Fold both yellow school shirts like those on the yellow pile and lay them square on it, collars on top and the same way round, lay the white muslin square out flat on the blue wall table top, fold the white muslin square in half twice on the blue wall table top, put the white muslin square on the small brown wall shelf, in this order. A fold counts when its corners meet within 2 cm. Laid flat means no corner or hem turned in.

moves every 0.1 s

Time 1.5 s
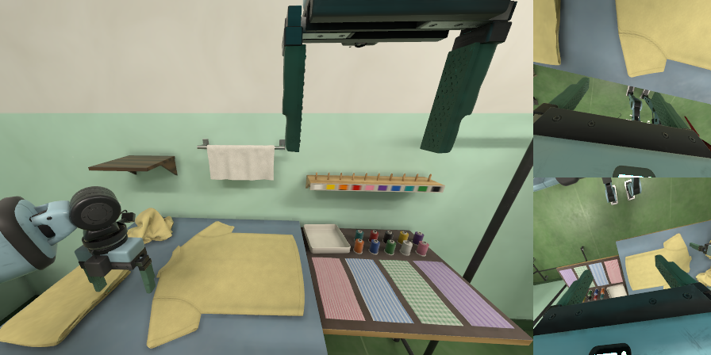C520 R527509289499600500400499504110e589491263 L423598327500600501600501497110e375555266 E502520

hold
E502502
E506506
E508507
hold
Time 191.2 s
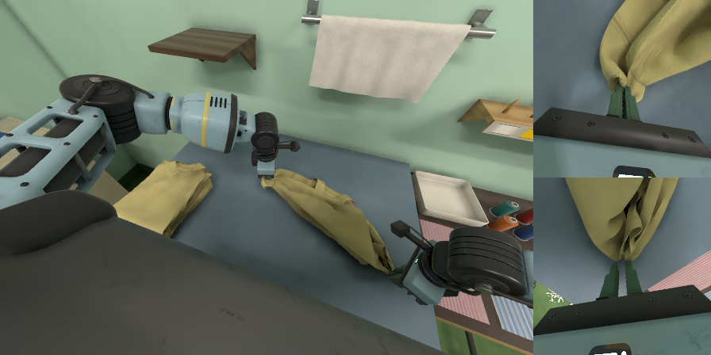C551 R585625269502600505573495568014e642549220 L507623348505599514495514401003e432546324 E520552

R499501496499501501513 L500502500
R501499498
R502497498500500500508
R504494498 L500499500
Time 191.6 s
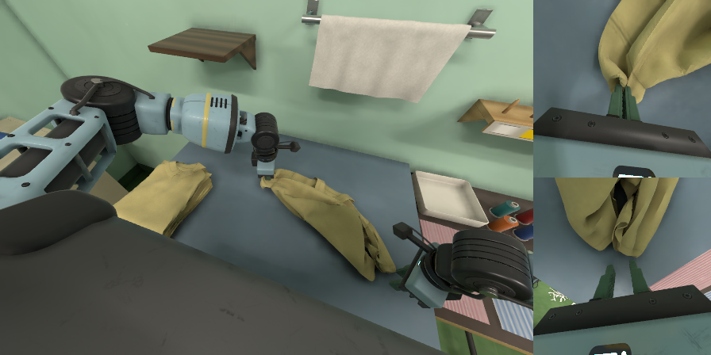C551 R585624268502600505573496568027e642549219 L507623348505599514494514401003e432546324 E520552

R505492498499500500500
R507489497
R510485497499500500500
R513481495498500501503
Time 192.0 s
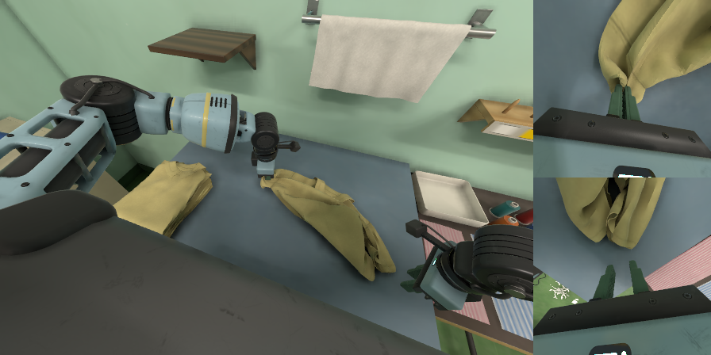C551 R589618267501600503573497568030e643547214 L507623348505599514494514401003e432546324 E520552

R514478494
R516474494499500500500
R518471494499500500500
R520468493498500500500
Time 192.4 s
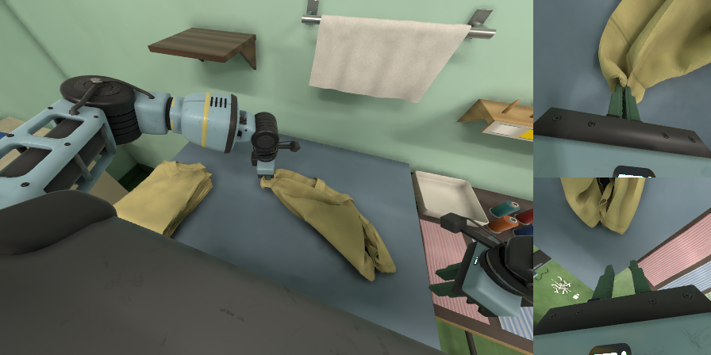C551 R597606264500600502573499568030e644543205 L507623348505599514494514401003e432546324 E520552

R521467493e501488478
R514477495499500500500
hold
R501500500
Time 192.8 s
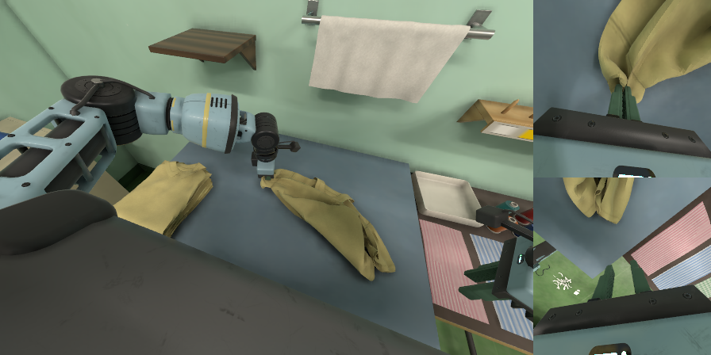C551 R601599262500600500573500568030e645540199 L507623348505599514494514401003e432546324 E520552

hold
R500500500 L500500500500500500508
R498501502500501500500
R495502506500502500500 L500499499498500501512
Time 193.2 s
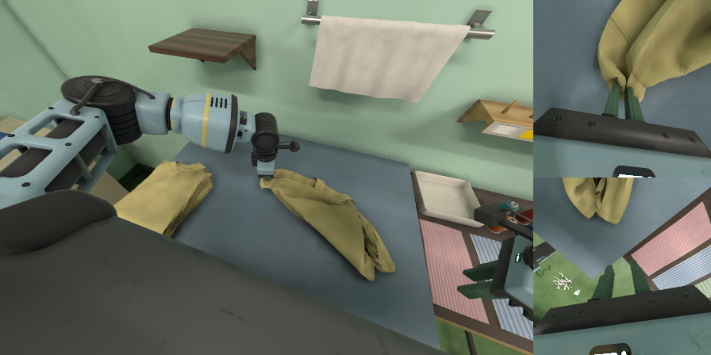C551 R601599263500600500574500567030e645540200 L507623348505599513494514401018e432546324 E520552

R494503509500503500500 L500498500497500501500
R494503509500503500500 L500497501497500501500
R494504508500504500500 L500494501497495501500
R493504509500506500497 L501491501496488501500
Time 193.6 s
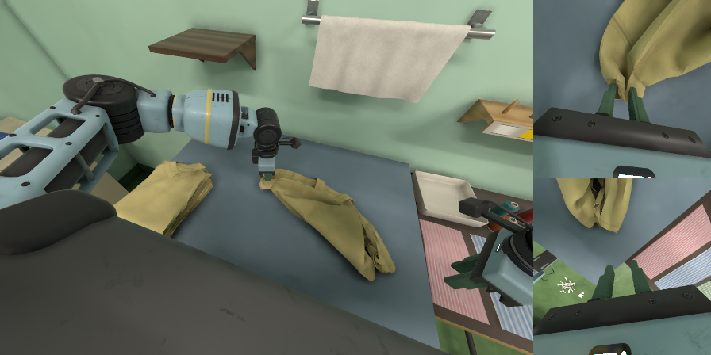C551 R598601267500600500578500563030e644540205 L507621348503600508499509400022e434546324 E520552

R494505510500506500500 L501487502496484501500
R494506511500506500500 L501483503497483500503
R494506510500507500500 L501482503497484500500
R494506509500507500500 L500483503497484501500e505491501
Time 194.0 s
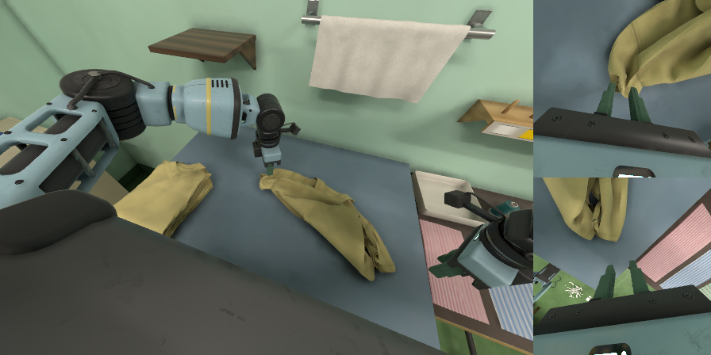C551 R595603271500600500584500555027e644541212 L507614349501600504524503403025e435544324 E520552

R494506509500506500500e498499512 L501486503497484501500e505491501
R495506509500506500500 L502490504497483500500e506495501
R496504508501506500500 L502494504497483500500
R496504507500505500500 L502498504499483500500
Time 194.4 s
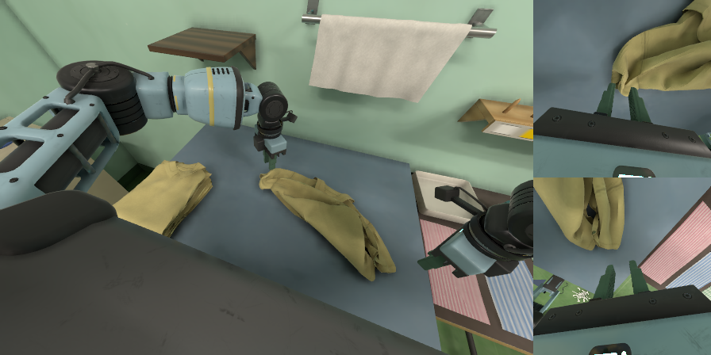C551 R593605275500600500588500547027e643540216 L508609351500600500548500412025e437541324 E520552

R496504507500504500500 L502500503500483500500
R496505506500503500500 L502500503500483500500
R497504506500503500500 L502500503500483500500
R497504506500503500500 L503501503500483501500
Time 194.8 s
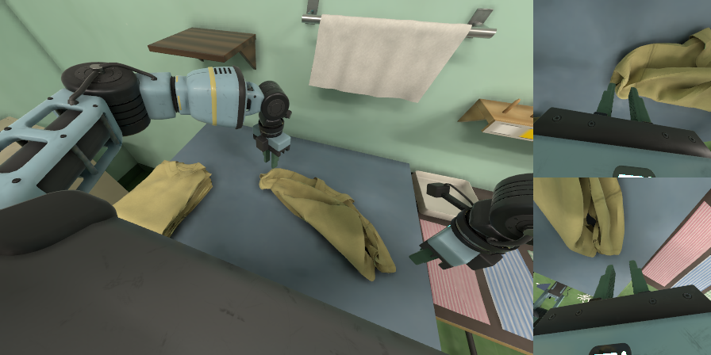C551 R592607278500600500591500542027e642541220 L509610352500600500569500428025e438541324 E520552

R497504506501504500500 L503500504500483501500
R497504505500504500500 L503500504500483500500e505497500
R497503505500504500500 L503500503500482500500
R497503505500503500500 L504500503500482500500
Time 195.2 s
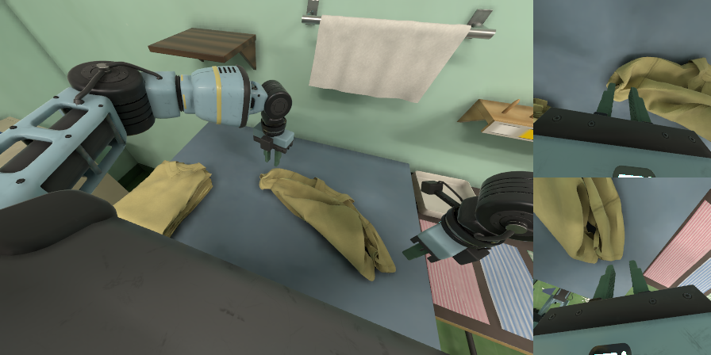C551 R590609280500600500593500537027e641542223 L510610354500600500586500449025e440541324 E520552

R497504504500503500500 L504501503500483500500
R497504505500504500500 L503500503500483500500
R497503505500504500500 L503500503500483500500
R498503504500503500500 L504500502500483500500
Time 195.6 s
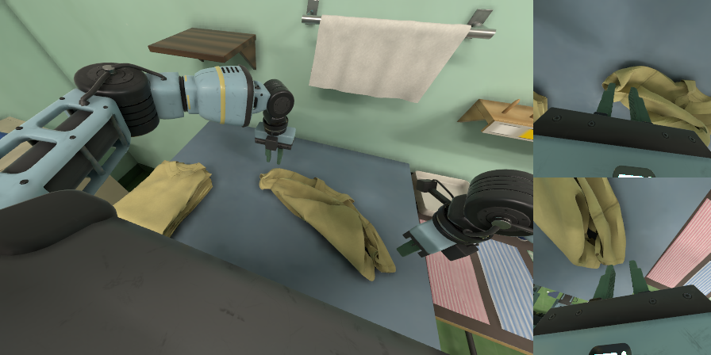C551 R589610282500600500595500532027e640542226 L512610355500600500596500473025e442541324 E520552

R498503504501503500500 L504500502500483500500
R498504504501504501500 L503500502500483500500e505497500
R498504504500504501500 L503500502500482500500
R498504504500504500500 L503500503500482500500
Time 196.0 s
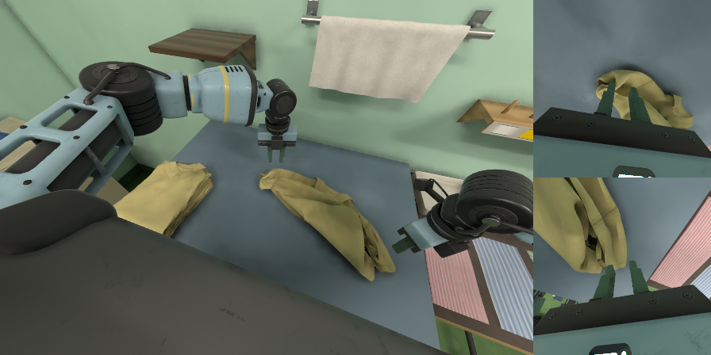C551 R588612284500600500596500527027e639543228 L513610356500600500600500500025e444541325 E520552

R497504504500503500500 L503501502500483501500
R498503504500502500500 L503500502500483501500
R498503504500502500500 L503501502500483500500
R498504503500502500500 L502502502500483500500
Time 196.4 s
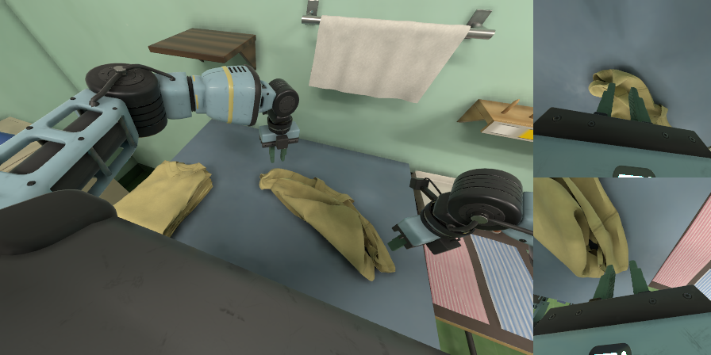C551 R587614286500600500597500523027e638544230 L515611357500600499597500526025e446542324 E520552

R498504503500502500500 L502502502500484500500
R498504504500502500500 L503502501500484500500e504498500
R498504504500502500500 L503503501501483500500
R498503503500502500500 L503504502501483500500
